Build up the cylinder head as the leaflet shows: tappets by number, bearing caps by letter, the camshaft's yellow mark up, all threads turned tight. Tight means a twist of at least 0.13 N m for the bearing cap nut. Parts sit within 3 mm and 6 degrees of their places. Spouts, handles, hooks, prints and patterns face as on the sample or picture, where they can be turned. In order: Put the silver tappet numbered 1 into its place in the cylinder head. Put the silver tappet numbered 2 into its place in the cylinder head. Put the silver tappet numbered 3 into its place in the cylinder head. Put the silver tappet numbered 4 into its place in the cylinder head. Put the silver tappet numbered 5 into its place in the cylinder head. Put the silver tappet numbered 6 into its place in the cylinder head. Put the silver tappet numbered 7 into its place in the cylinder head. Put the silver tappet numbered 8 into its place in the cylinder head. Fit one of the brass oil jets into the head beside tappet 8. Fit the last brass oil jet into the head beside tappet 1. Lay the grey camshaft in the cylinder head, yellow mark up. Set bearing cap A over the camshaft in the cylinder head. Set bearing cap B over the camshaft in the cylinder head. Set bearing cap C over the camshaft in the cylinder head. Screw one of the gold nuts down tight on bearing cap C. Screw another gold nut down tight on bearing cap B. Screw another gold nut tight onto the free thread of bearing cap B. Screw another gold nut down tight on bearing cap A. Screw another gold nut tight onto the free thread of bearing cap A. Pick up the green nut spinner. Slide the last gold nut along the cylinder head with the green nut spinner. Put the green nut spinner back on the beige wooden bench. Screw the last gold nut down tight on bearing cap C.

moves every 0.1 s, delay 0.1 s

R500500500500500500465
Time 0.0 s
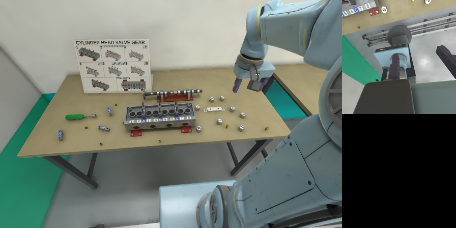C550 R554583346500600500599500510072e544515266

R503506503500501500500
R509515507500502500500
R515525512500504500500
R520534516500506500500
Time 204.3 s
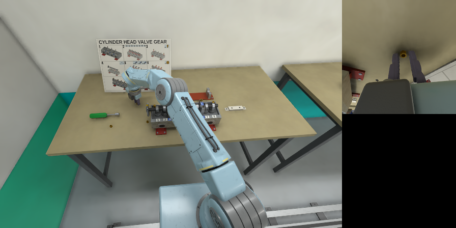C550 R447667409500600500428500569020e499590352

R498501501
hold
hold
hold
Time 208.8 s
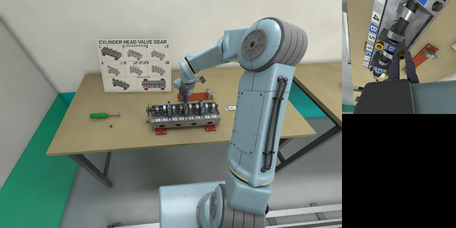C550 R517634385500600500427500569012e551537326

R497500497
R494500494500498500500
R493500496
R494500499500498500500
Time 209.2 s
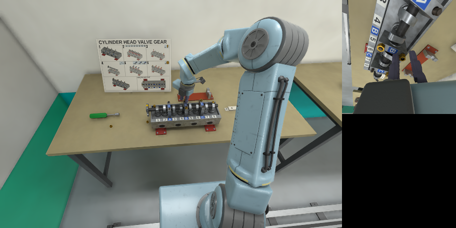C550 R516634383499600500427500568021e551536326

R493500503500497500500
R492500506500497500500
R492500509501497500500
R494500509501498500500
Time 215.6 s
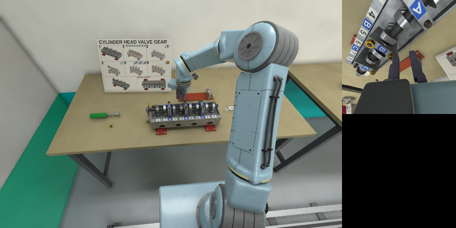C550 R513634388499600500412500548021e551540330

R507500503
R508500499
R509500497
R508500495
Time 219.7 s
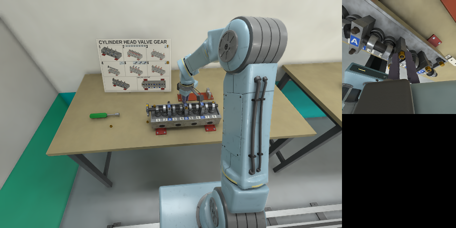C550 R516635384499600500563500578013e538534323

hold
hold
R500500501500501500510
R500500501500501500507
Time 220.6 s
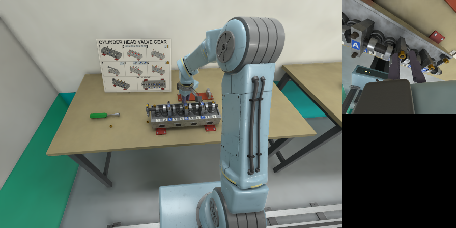C550 R515635384500600500568500573020e537534323

R489479497500499500500
R479477496500498500500
R465485494500497500500
R454497492500496500500
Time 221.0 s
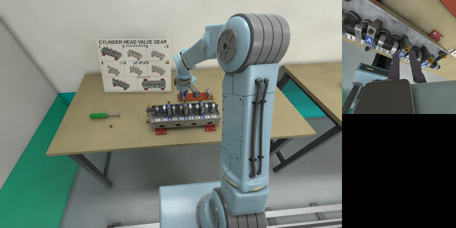C550 R511627383500600500567500574020e536532319

R449503492500496500500
R449504491500496500500
R449504491500496500500
R450504492500496500500
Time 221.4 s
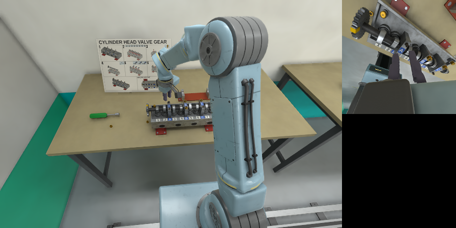C550 R489627379500600500562500578020e526533320

R449504492500496500500
R449504491500496500500
R449504491500496500500
R450504491500496500500
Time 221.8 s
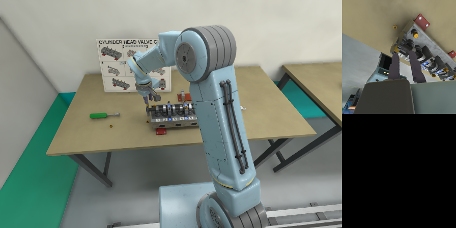C550 R467629375500600500558500582020e514538322

R449504492500496501500
R450504492500496501500
R449504491500496500500
R449504491500496500500
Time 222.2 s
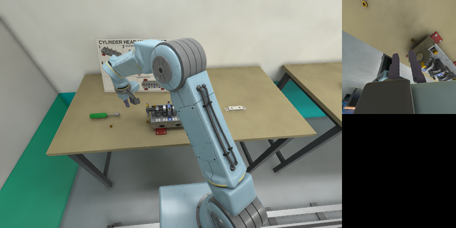C550 R444630371500600500552500585020e501545323

R450507492500496500500
R453513492500496500500
R461525493500496501500
R471537495
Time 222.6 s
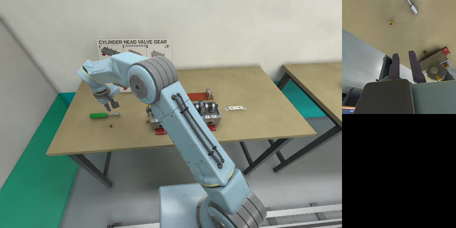C550 R422634367501600500547500588020e487557324

R484546498500499500500
R494548500
R500540500
R500528500
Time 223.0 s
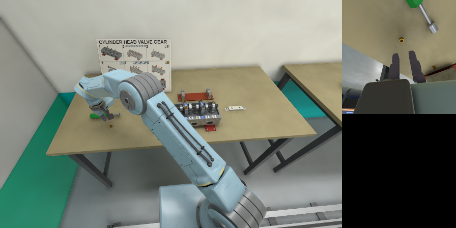C550 R414653365501600500545500589020e478570326

R500515500
hold
hold
hold
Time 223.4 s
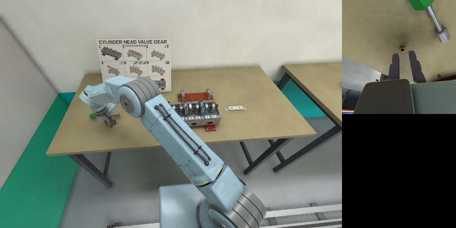C550 R414661365500600500545500589020e477573328

hold
R501507499
R501514498
R500515499
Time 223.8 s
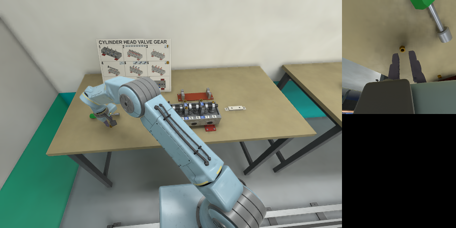C550 R414663365500600500545500589020e477574328

R500512500
R500508501
R501504502500500500487
R501501502
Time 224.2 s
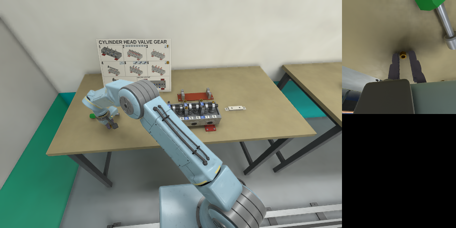C550 R414667365500600500545500589019e476576329

hold
hold
hold
R500489500
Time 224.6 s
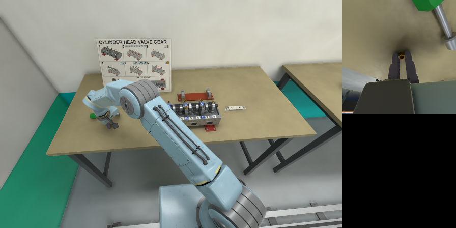C550 R415667365500600500545500589012e476577329

R501476500
R501462500
R503454501
R511451502
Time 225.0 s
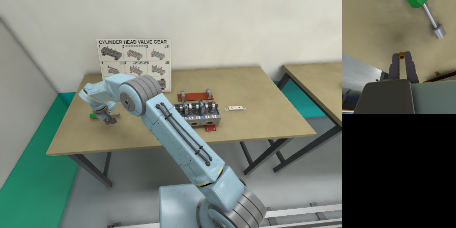C550 R415655365500600500545500589012e478571327

R521455504500501500500
R533466506
R542476508
R548483509
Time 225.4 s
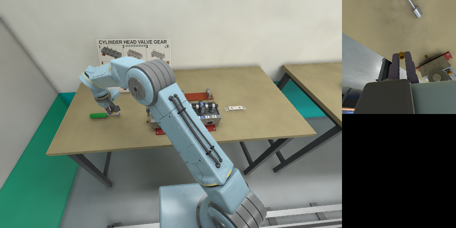C550 R426638368500600500546500589012e487558325

R549487509
R549488509
R550488510
R550488509
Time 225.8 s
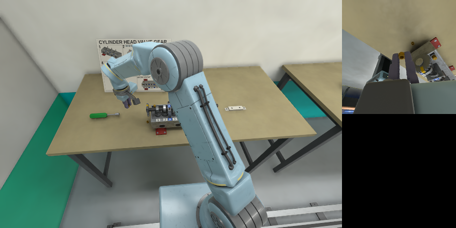C550 R448631372500600500546500589012e502546324

R549489509
R549489510
R549488510
R549488509
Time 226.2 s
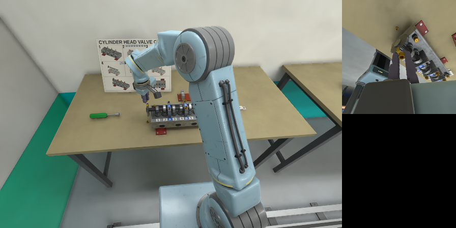C550 R470626377500600500545500589012e516538322

R549490509
R546498509
R540507508
R524517504
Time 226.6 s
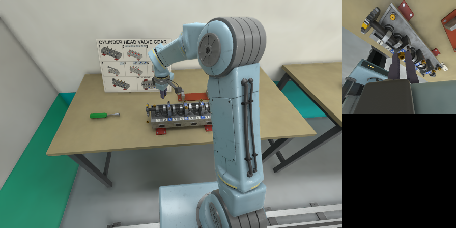C550 R491624381500600500545500589012e527533320

R509522502
R501516501
hold
hold
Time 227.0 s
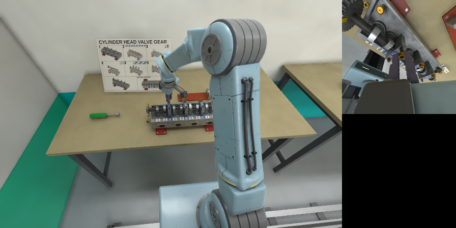C550 R495631382500600500545500589012e529535322

hold
hold
R500501500
R499503501
R499505502
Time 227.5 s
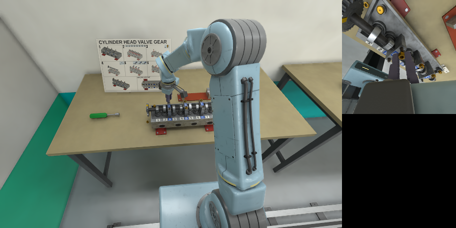C550 R495631382500600500546500589012e529535323

R499506501
R500506500
R500506500
R500506500
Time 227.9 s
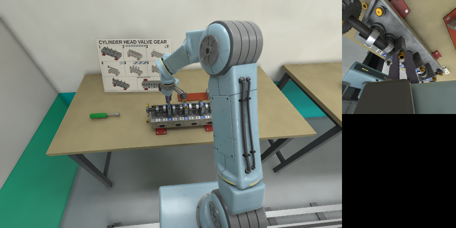C550 R495634382500600500545500589012e529536324

R500505500
R500500500
hold
hold
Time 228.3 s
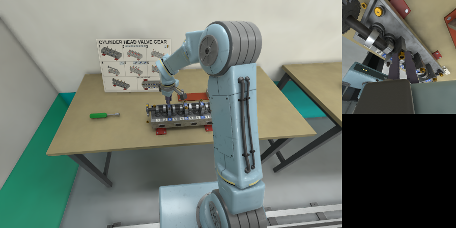C550 R495634382500600500546500589012e528536324

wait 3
R499500500500500500510
R499500501500500500509
R496500502500497500500
R493500504500494501500
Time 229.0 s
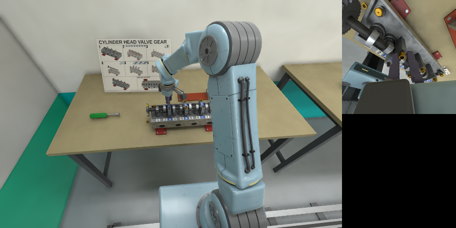C550 R494634382500600500546500589021e528536325

R493500505500492501500
R497500505500492500500
R500501506500492500500
R502501508500492500500
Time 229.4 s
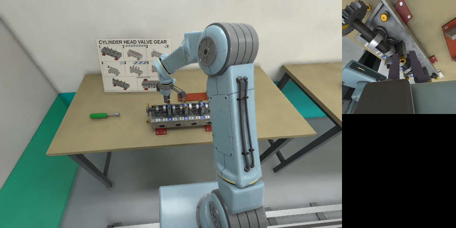C550 R492634384500600500536500593021e528538326

R504501509500493500500
R504500508500493500500
R503500506500492500500
R504500503500492500500
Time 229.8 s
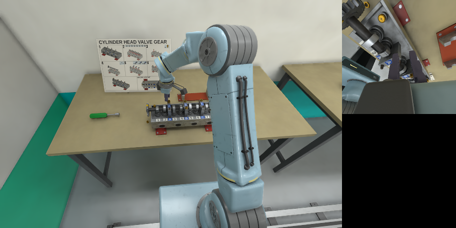C550 R493634387500600499525501597021e529539329

R506500500500492500500
R510500498501492500500
R512500497500493499500
R511500497499493499500
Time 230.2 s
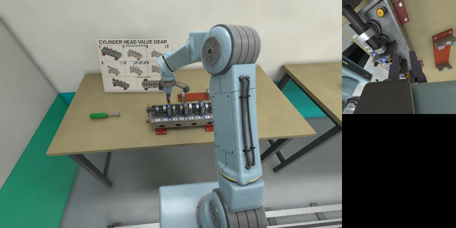C550 R495635388499600500512500599021e532539329

R507501497500492500500
R504500496500492500500
R501500494500492500500
R500500493500492500500
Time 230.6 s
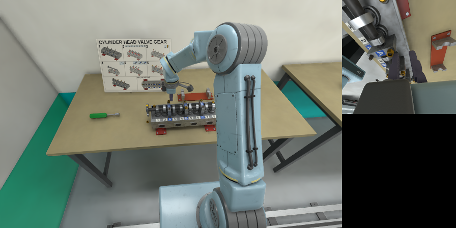C550 R498635387500600500501500600021e534538328

R499500491500492500500
R499500492500492500500
R498500493499493500500
R496500495499493500500
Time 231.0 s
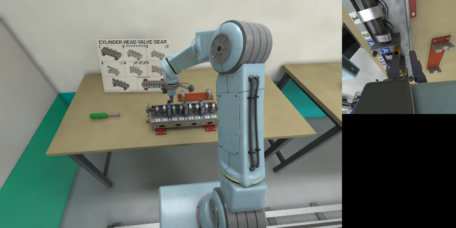C550 R499635384500600500488500599021e535537327

R493500497500492500500
R489500498500492501500
R488500498500492501500
R490500498500493500500
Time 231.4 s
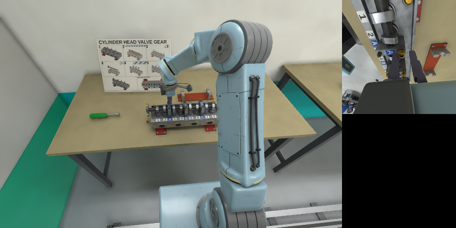C550 R496635382500600500477500597021e535537327

R491500500500492500500
R494500502500492500500
R496500505500492500500
R496500508500492500500
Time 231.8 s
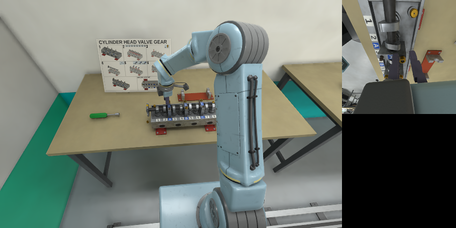C550 R493635382500600499466501594021e534538328

R497500509501493500500
R497501507501493500500
R498500506500492500500
R501500505500492500500
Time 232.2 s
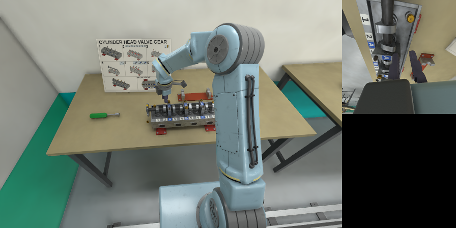C550 R491635384500600500455500589021e533540330

R505500504500492500500
R509500505500492500500
R511500506500493500500
R510500506500493500500
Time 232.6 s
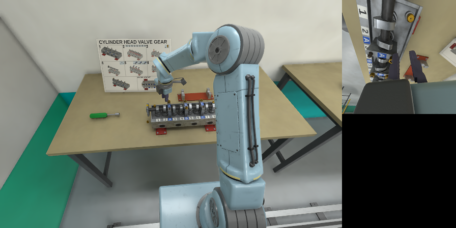C550 R492635386500600500444500583021e535541331

R509500503500493500500
R507500500500492500500
R505500496499492499500
R505500494499492499500
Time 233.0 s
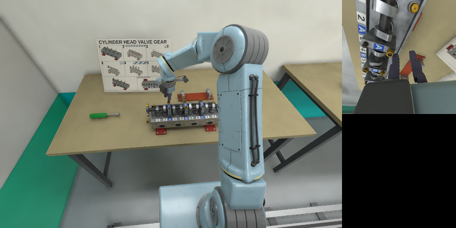C550 R495635388500600500435499576021e538541332

R506500493500493500500
R506500493500493500500
R503500493499492500500
R500500494499492500500
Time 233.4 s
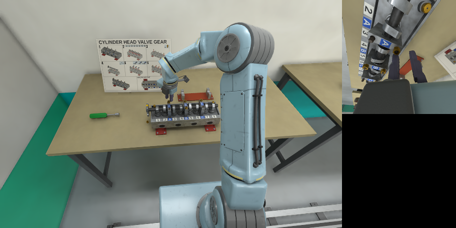C550 R498635386500600500427500568021e540540331

R496500493500492500500
R493500491500492500500
R492500490500492500500
R492500491500492501500
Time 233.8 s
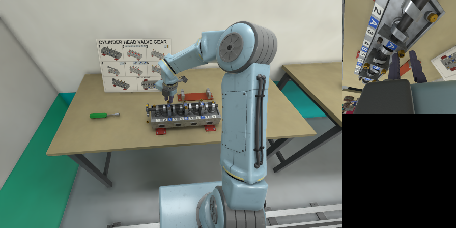C550 R497635383501600500419501558021e540539330

R493500494500493501500
R494500498500493500500
R493500501500492500500
R493500503500492500500
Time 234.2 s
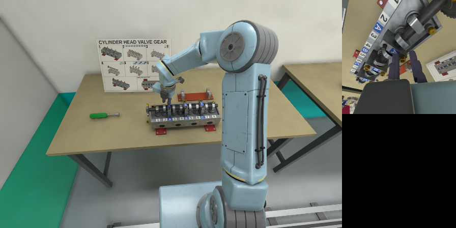C550 R494635380500600500413500549021e540539329

R496500503
hold
hold
hold
